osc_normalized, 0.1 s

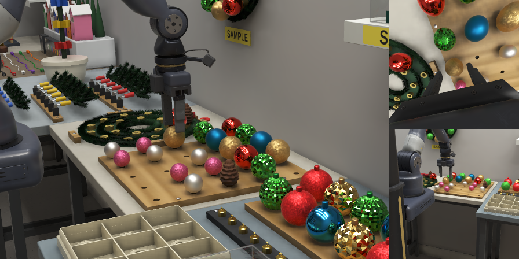R 467 -38 58, 0 0 -100, -1 -100 0, 62. Base. Camera -32 -1342 423, 37 89 -26, 92 -40 -4

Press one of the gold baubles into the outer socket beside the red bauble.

[-0.001, 0.006, -0.047, 0.000, 0.000, 0.000, -0.12, 0.000, 0.000, 0.000]
